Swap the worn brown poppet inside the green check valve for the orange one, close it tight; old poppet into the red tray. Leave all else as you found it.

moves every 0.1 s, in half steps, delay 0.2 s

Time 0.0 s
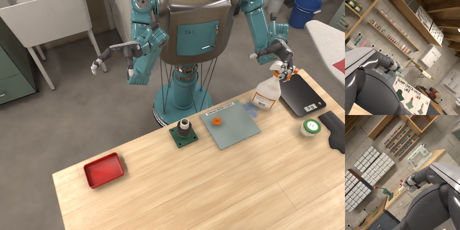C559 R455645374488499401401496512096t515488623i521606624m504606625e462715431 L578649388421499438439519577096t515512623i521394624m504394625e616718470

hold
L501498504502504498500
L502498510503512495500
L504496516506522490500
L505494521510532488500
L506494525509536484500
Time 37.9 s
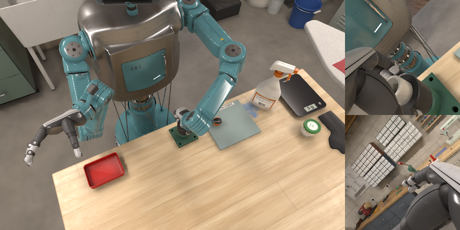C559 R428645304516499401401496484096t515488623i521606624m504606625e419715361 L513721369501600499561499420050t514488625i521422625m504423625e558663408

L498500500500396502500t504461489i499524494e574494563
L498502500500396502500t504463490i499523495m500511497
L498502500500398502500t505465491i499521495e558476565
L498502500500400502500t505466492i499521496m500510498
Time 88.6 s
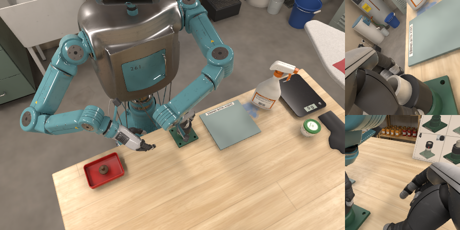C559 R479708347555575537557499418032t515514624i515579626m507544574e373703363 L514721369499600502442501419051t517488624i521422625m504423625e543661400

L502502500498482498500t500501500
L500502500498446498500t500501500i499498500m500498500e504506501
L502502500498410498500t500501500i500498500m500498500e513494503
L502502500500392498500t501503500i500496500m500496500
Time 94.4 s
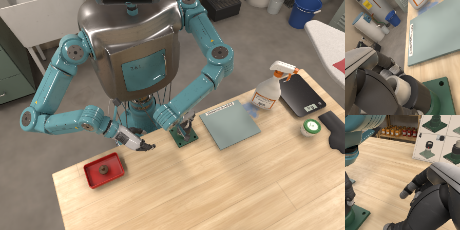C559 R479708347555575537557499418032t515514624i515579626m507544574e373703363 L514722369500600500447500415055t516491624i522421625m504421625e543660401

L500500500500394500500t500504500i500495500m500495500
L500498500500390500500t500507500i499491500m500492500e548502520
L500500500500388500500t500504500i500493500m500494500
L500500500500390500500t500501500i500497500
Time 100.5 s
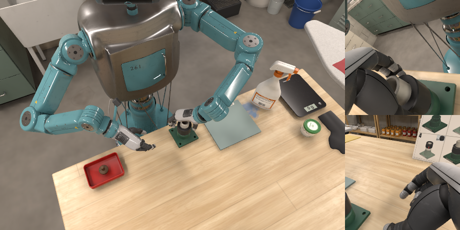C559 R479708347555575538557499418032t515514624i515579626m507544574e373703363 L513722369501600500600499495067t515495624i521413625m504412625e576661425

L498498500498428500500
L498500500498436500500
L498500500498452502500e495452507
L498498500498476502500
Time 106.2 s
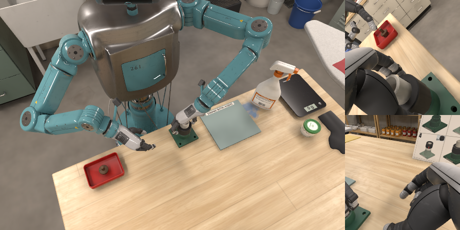C559 R479708347555575538557499418032t515514624i515579626m507544574e373704363 L514722369501600501583499555067t515494624i522412625m504413625e579650431

hold
L502500500
hold
Lt500493500i500506500m500506500
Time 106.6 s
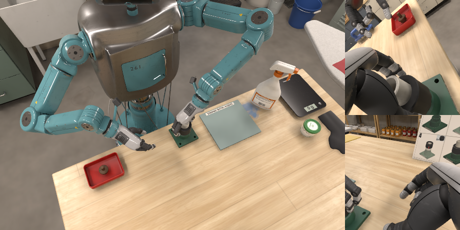C559 R479708347555575537557499418032t515514624i515579626m507544574e373704363 L513722369500600500573500568067t515494624i522412625m504413625e579647432

L500500500502502500500t500487500i500511500m500511500
Lt500487500i500512500m500512500
L500500500500504500500t500497500i500501500m500499500
L500500500500506500500t501483498i499508499m500502499
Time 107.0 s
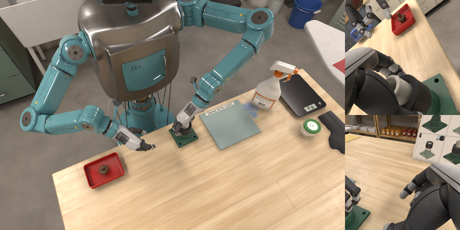C559 R479708347555575537557499418032t515514624i515579626m507544574e373704363 L513722369500600501574500568054t516488624i522419625m504419625e579647432

L500500500500510500500t502467493i499518497m501507498
L500502498500528498500t502460489i499524495m501512497
L498502498500554498500i499524495e504568491
L498500498500570500500t502459488i499527494m500515497e501596487
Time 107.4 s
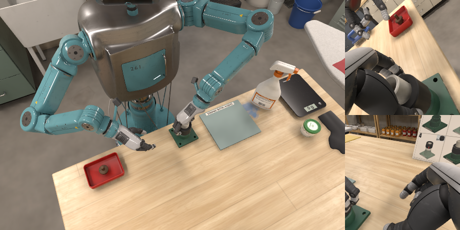C559 R479708347555575537557499418032t515514624i515579626m507544574e373704363 L513722369500600501578499563051t516486624i521420625m504419625e579650431

L500502500500584502500
L498502500500600502500
L498502500500610500500
L498502500500612500500
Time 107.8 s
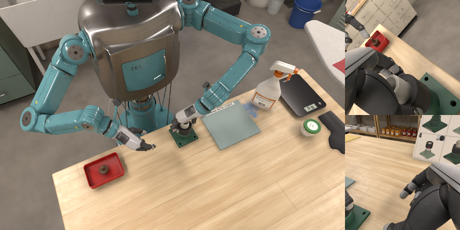C559 R479708347555575537557499418032t515514624i515579626m507544574e373704363 L514722369501600500599499512050t516486624i522420625m504420625e576666425

L498502502502612500500e422500427
L498502502502612500500t501460488i499525494e417486432
L500502502502612500500
L500504502500612500500t502461489i499524495m501513497e422490452
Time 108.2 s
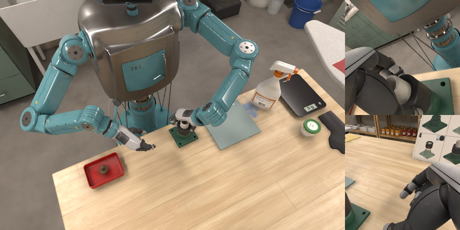C559 R479708347555575537557499418032t515514624i515579626m507544574e373704363 L514722369500600500577500436050t516486624i521421625m503421625e561667410

L498504502500612500500e428474461
L498502502502610498500t502462489i499523495e438466471
L500504502502610498500t502463489
L500504502502612500500t502463490i499522495m501512497
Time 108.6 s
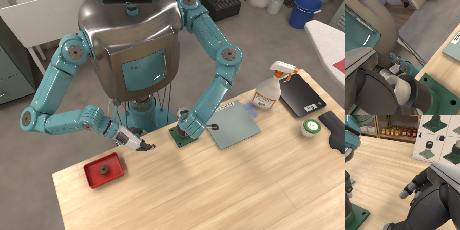C559 R479708347555575537557499418032t515514624i515579626m507544574e373703363 L514722369499600499505499400050t515486624i522421625m504421625e546662402

L500502502502584500500
L501502504500540498500
hold
hold
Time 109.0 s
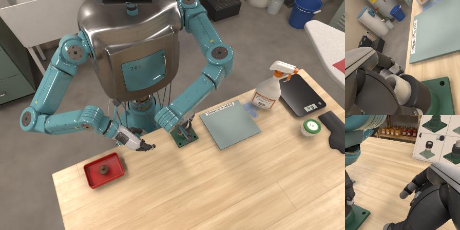C559 R479708347555575538557499418032t515514624i515579626m507544574e373703363 L514722369500600500443500418051t516487624i522421625m504421625e542660400

L500500500500500500500
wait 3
L500500502
Lt501479497i499512499m500507499
L500502502502498500500t500498500i500501500m500501500
L501504504502496500500t500501500i500499500m500499500
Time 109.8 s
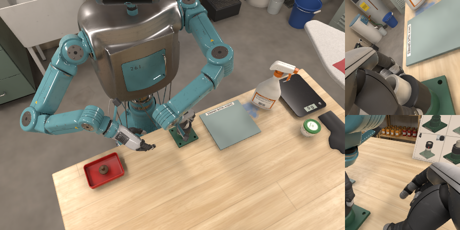C559 R479708347555575537557499418032t515514624i515579626m507544574e373703363 L514722369500600499441499419051t516487624i522421625m504421625e543660400

L501504504502492500500t500501500i500498500m500498500
L500502502500470500500t500501500i500498500m500497500
L500500500500430500500t500501500i500497500m500497500e509508504
L500500500500400500500t500507499i500493500m500492500e520498508
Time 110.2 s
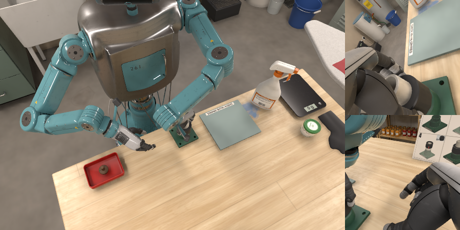C559 R479708347555575537557499418032t515514624i515579626m507544574e373703363 L514722369500600500450500413057t515491625i522419625m504419625e543661401

L500500500500390500500i499493500
L500498500500390500500t500504500i499495500m500496500e552506523
L500498500500390500500t500500501
L498500500500388500500
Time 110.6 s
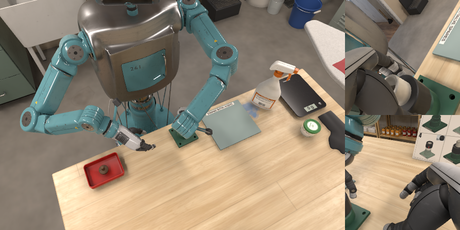C559 R479708347555575538557499418032t515514624i515579626m507544574e373704363 L514722369500600500525500403070t515497624i521412625m504412625e550662404

L498500500500388500500t500498500
L500498498498390500500e582498564
L500498498498390500500
L498498498498388502500e572478574
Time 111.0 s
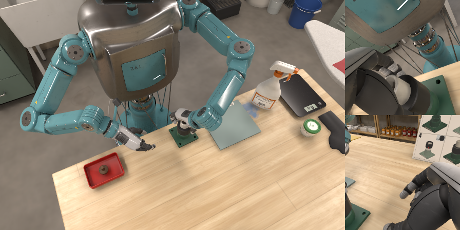C559 R479708347555575538557499418032t515514624i515579626m507544574e373703363 L514722369501600500588499453068t515495624i521412625m504412625e566663415

L500500498498388502500
L500498498498398502500e539450555
L498496500498418500500
L498498500498434500500
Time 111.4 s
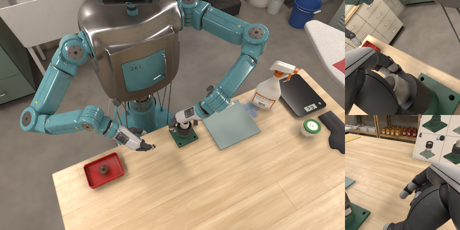C559 R479708347555575538557499418032t515514624i515579626m507544574e373703363 L514722369501600501595499531068t515495624i521412625m504412625e578656428

L500500498498440502500
L500498500498460502500
Le491476498
hold
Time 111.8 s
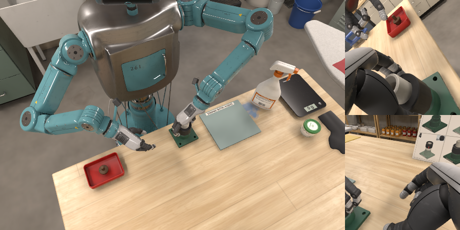C559 R479708347555575537557499418032t515514624i515579626m507544574e373703363 L513722369500600500574500567068t515495624i521412625m504412625e578644431

hold
Lt500498500i500502500m500502500
L500500500t500492500i500507500m500507500
L500500498500502500500t500488500i500512500m500512500
L500500498500504500500t500488500i500512500m500512500
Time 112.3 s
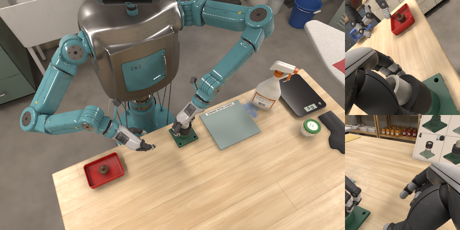C559 R479708347555575537557499418032t515514624i515579626m507544574e373703363 L513722369500600500573500568066t515494624i521413625m504413625e577643431

L500500500500508500500t500497500i500501500m500499500
L500500500500518500500t501482498i500508499m500501499
L498502500500540500500t502467493i499518497m500506498e515560501
L498502500500560500500t502460489i499524495m500511497e510596492
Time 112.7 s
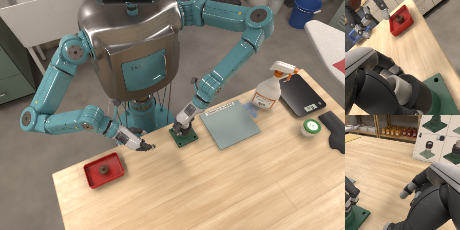C559 R479708347555575537557499418032t515514624i515579626m507544574e373703363 L513722369500600500577500564054t516489625i521419626m504420625e578646431

L498500500500574500500e498596482
L498500500500590500500t503459487i500528493m500514497
L498502500502604500500
L498502500502610502500m501514497
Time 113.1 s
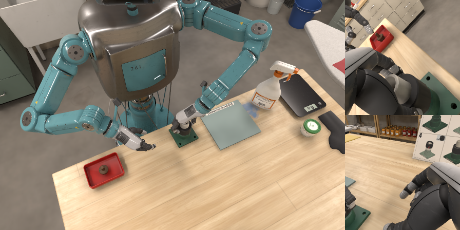C559 R479708347555575537557499418032t515514624i515579626m507544574e373704363 L514722369501600500597499523051t516486624i520420625m504421625e578663427

L498502502500610502500e429510430
L498502502500610500500t502460488m501513497
L498502502500612498500t502461489i499526494e416488435
L500502502502612498500
